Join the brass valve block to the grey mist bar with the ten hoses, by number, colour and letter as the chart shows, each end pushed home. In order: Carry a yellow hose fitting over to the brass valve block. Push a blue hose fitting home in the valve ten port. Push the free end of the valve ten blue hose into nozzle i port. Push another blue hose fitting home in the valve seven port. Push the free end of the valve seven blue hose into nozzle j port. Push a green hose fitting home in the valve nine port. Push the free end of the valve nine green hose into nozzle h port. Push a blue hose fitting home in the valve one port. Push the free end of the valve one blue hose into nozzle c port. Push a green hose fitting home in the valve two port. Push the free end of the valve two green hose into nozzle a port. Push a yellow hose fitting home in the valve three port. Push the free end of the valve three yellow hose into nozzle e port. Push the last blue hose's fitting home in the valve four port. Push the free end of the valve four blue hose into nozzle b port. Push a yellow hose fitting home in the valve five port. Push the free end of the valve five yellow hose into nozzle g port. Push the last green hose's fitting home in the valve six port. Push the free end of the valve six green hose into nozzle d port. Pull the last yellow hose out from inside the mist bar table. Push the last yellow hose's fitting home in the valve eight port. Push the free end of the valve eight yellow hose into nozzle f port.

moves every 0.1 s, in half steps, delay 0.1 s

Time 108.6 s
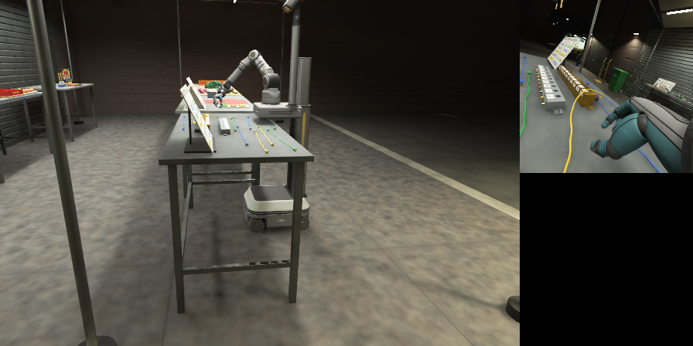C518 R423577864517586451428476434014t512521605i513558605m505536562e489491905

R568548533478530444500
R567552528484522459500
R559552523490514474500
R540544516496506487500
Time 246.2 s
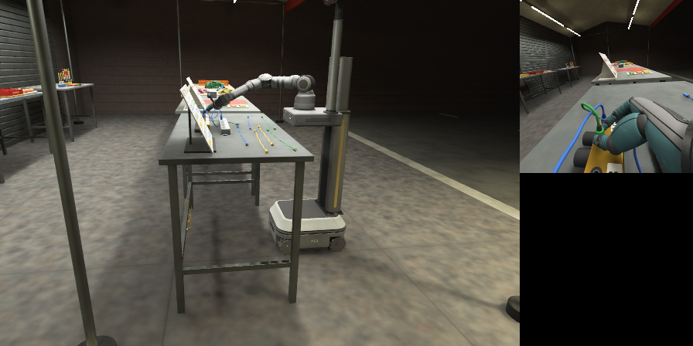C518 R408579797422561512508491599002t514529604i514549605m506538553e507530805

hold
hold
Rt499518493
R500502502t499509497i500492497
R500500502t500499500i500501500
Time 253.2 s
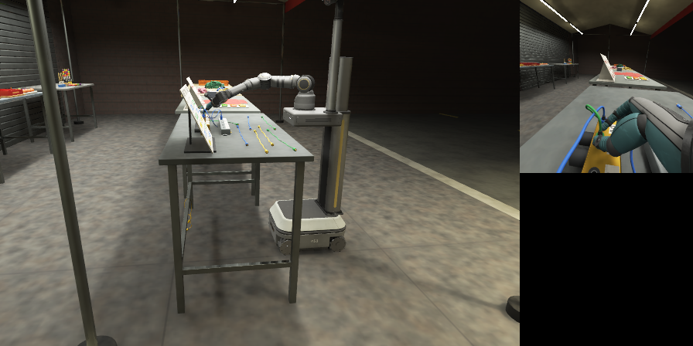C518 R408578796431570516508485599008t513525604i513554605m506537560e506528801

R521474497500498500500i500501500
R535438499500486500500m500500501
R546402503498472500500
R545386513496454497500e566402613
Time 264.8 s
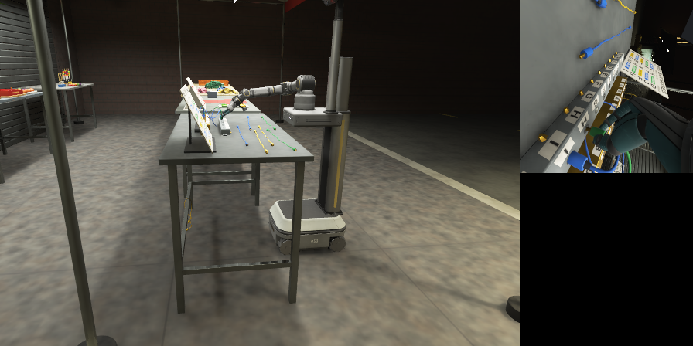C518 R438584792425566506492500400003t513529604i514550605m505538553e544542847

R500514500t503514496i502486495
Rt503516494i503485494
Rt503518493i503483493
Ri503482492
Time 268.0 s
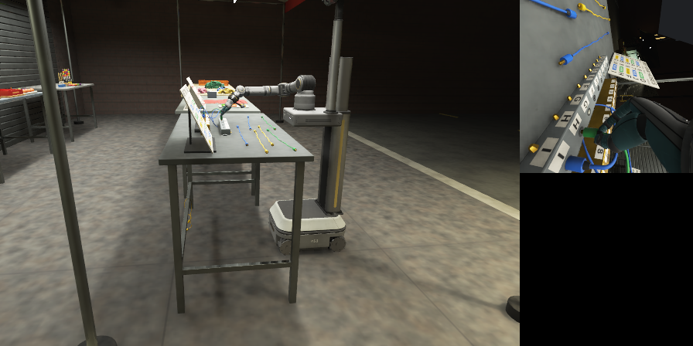C518 R437582792440579493493485401000t512531604i513548606m505537562e540544844

Ri500495499
Rt502504499m500500498
Rt503503500
hold
Rt504502500i501495499
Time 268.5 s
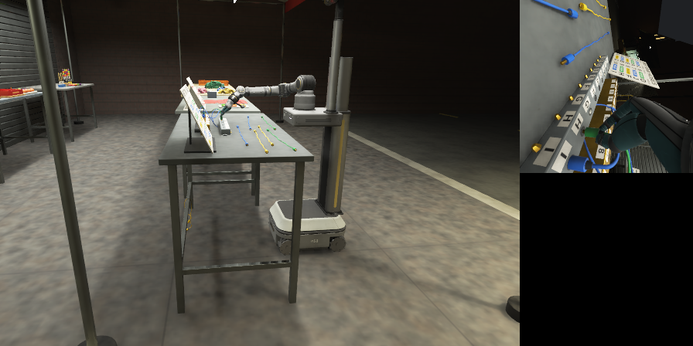C518 R437583792439579492493485401000t510532604i513549606m505537559e540545844

Ri501496499
R500510500t503501500m500500501
R502510502
R504512503
R504516503m500500501e502496502
R502518502e500494502
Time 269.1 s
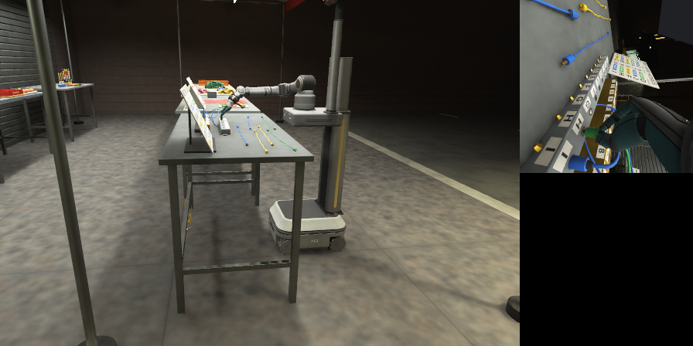C518 R438583792439579492493485401000t510532604i513549606m505537560e540545844

R500520502
R498524502
R498526502t503501500
R498526502
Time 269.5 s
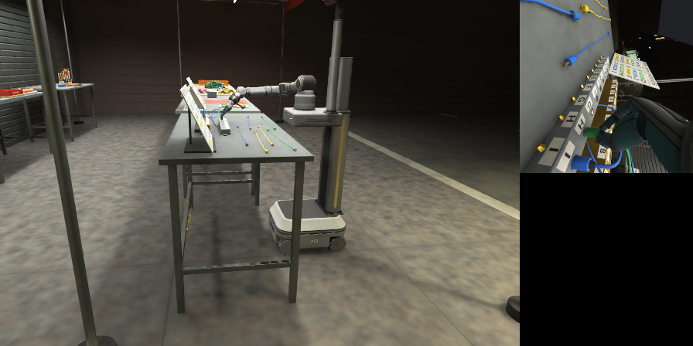C518 R438583793439579492493485401000t510532604i513550606m505537560e541544845

R498520502
hold
R498510500
R498502500
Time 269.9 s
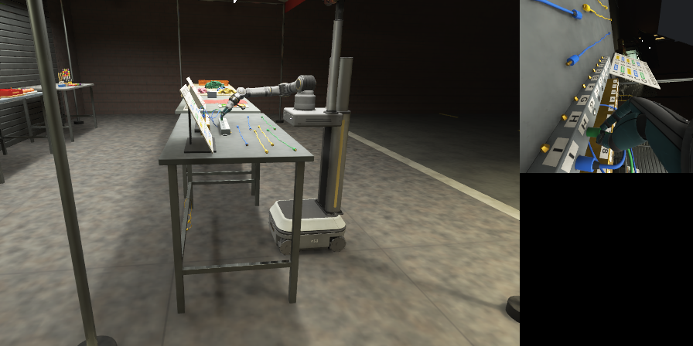C518 R438585793439579492493485401000t509533604i513552607m505537560e541545844

R498490498
hold
Rt500503499
Rt500504499
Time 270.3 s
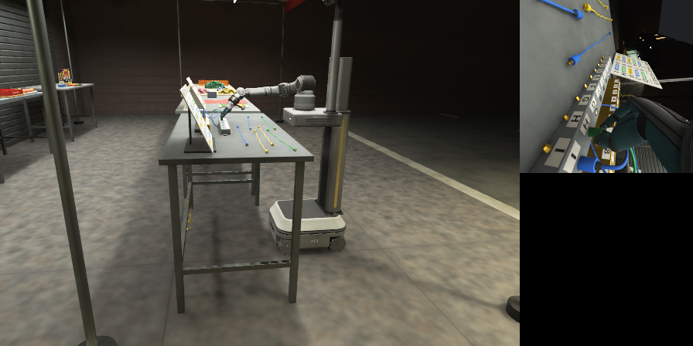C518 R438585792440579493493485401002t512529605i513552607m505537560e540544844

hold
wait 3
R502496502
hold
hold
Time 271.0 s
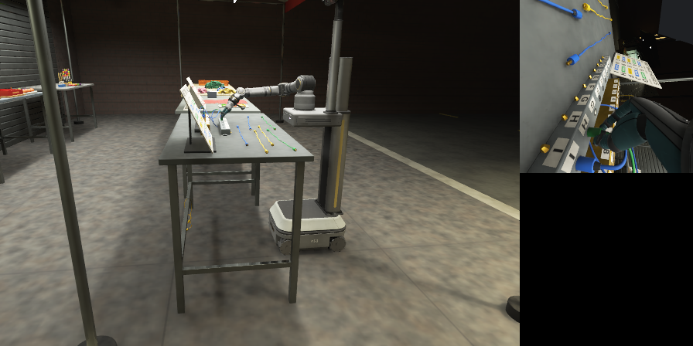C518 R438585792440579493493485401003t512529605i513551607m505537560e540544844

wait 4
Rt500502499i500497499
R500500500t499500500i500500501
Rt500499500i500501500
R500500500t500498500i500501500
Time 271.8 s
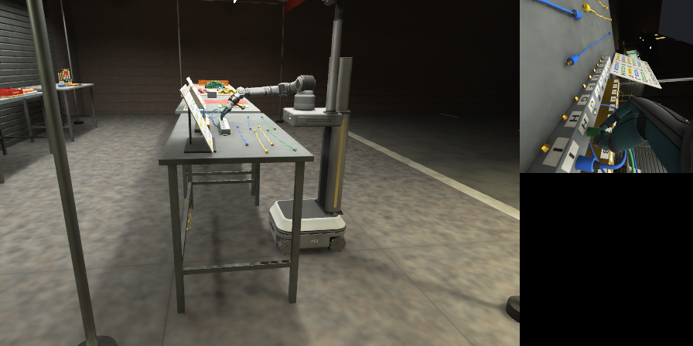C518 R438585793440579493493485401004t512528605i513553607m505537560e540544844

Rt500497500i500502499
Rt501497500i500503499
Rt501494500i500505499m500500501
Rt500496499i499503499
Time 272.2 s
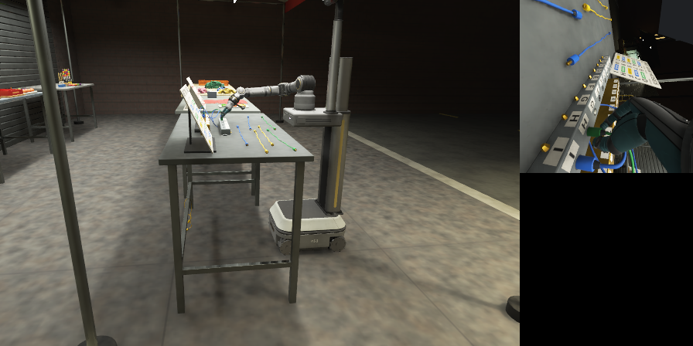C518 R438585793440579493493485401007t512526605i513554606m505537560e540544844

Rt500498499i499501499m500500501
Ri499499500m500500501
Rt500501500i500499500
Ri500499500
hold
R500498500
R498494498
R498490498
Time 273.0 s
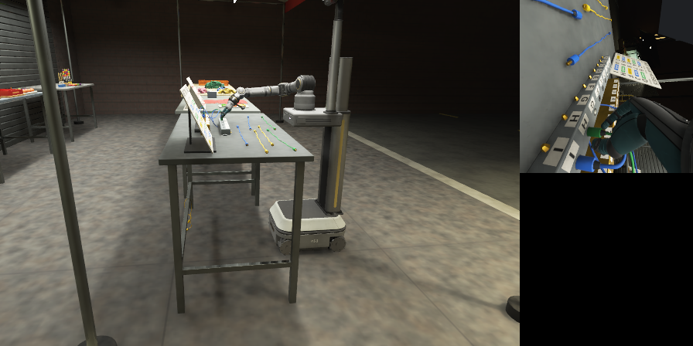C518 R438585793440579493493485401010t513523605i513556606m505537562e540544844

R499486496
R499484496
R499486496
hold
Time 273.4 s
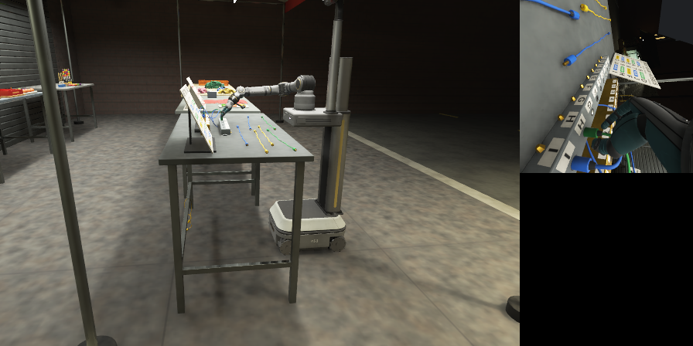C518 R438583792440579493493485401010t513523605i513556606m505537562e540543844

hold
R500498500
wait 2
R500498500t500498500i500501500
hold
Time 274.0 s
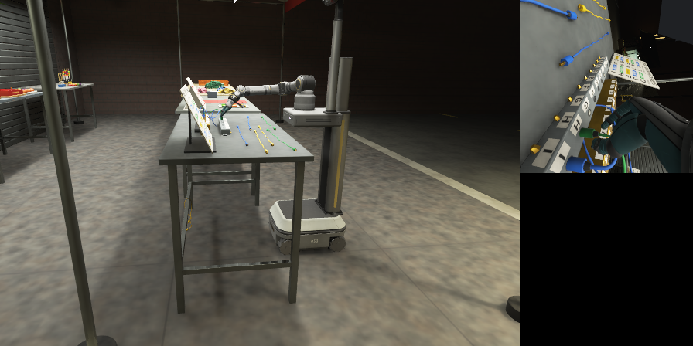C518 R438582792440579493493485401010t513523605i513556606m505537562e540542845

R500496500
Ri500501500
R500494500
R504492501
R510486501
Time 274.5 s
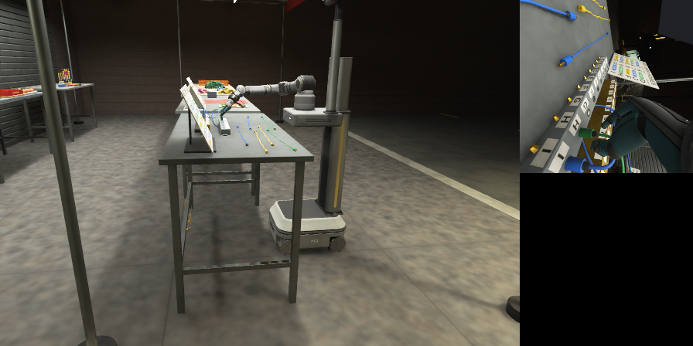C518 R438581792440579493493485401013t512522605i513557606m505537562e540542845

R518474501500504500500
R529450492502514500500
R541428484504528499500
R544432474505538497500e536370516
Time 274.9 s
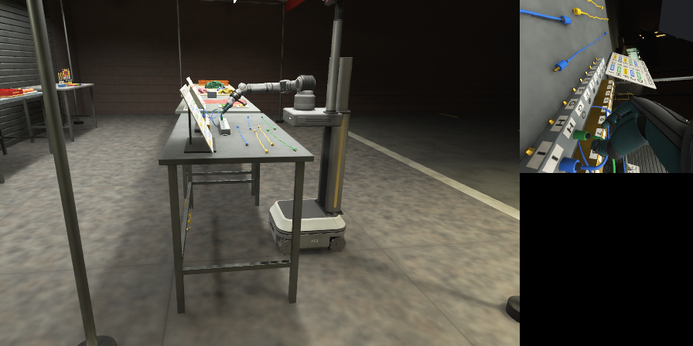C518 R440578792439579494491485402013t512522605i513557606m505537562e542539846

R541452470505544497500
R535474467505546497500e506306458
R533488467505542497500e498328447
R531494466503538496500e496396461
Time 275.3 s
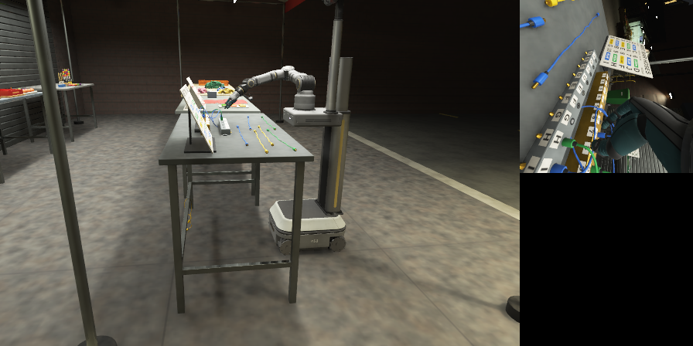C518 R446569789441580510469489405013t512522605i513557606m505537562e546516847

R529496470500536498500e498478490
R524494473502540498500e495528509
R525494469504548499500
R530496464506560499500
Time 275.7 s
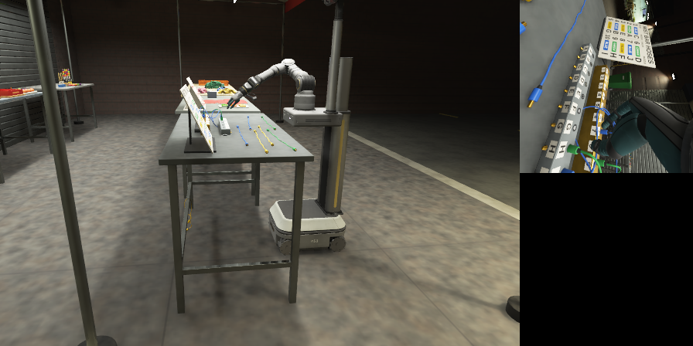C518 R452569784446581525449492415013t512522605i513557606m505537562e546505843

R535504459508568499500
R537512457508574499500
R535524459510576500500
R532536462510576498500
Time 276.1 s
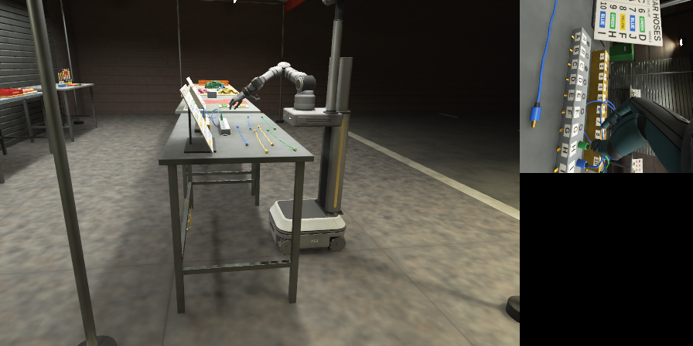C518 R456569780457580542426495433013t512522605i513557606m505537562e538511841

R527550468510576498500e388528410
R525562471511574496500
R522570475509558497500
R519572481507540497500
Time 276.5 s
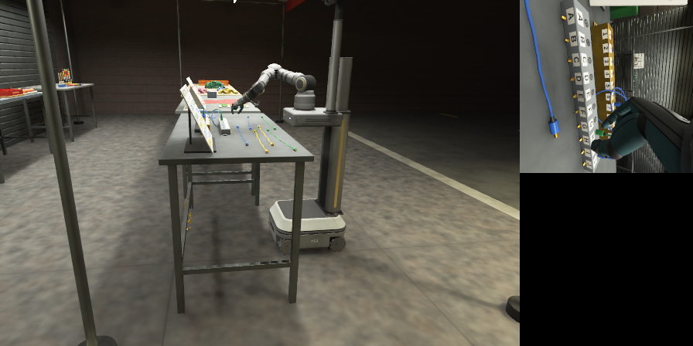C518 R461576775478578558406498467013t512522605i513557606m505537562e522514829

R516562488
R511546494
R507528497
R502514498
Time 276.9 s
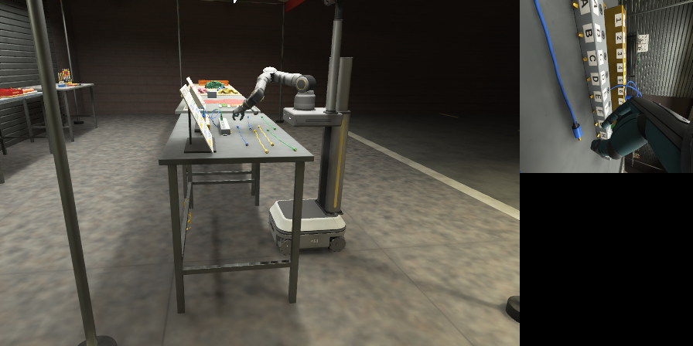C518 R465586773490577563401500484013t512522605i513557606m505537562e514519820

hold
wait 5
R498500500
hold
hold
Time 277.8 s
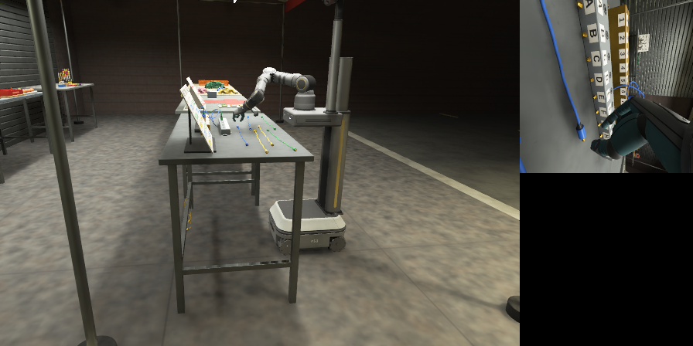C518 R465588772490577563401500484013t512522605i513557606m505537562e514520819

hold
R500510502e498514500
R500522502
R499534504
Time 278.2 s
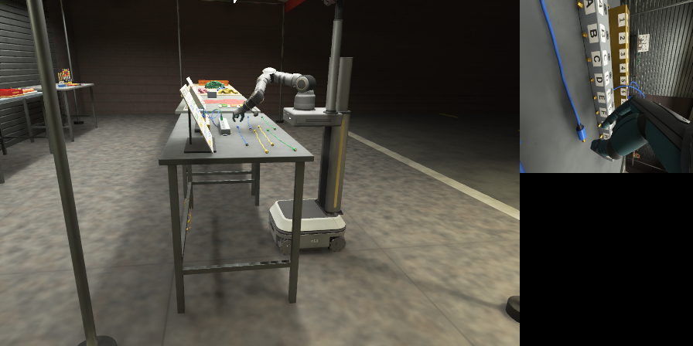C518 R465588772490577563401500484013t512522605i513557606m505537562e514520819

R499542504500498500500
R499540504
R499536504
R499528506
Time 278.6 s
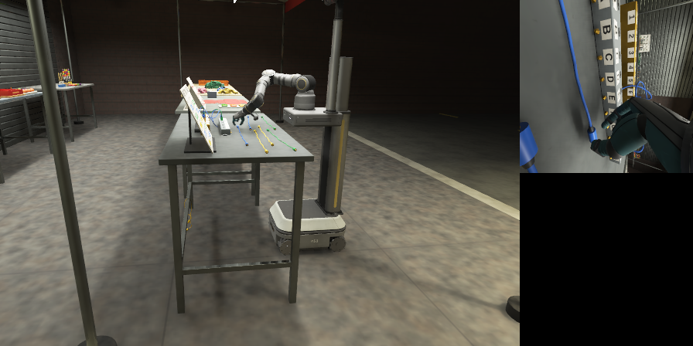C518 R465593773490577563401501483013t512522605i513557606m505537562e513523819

R499520506
R499512504
hold
hold
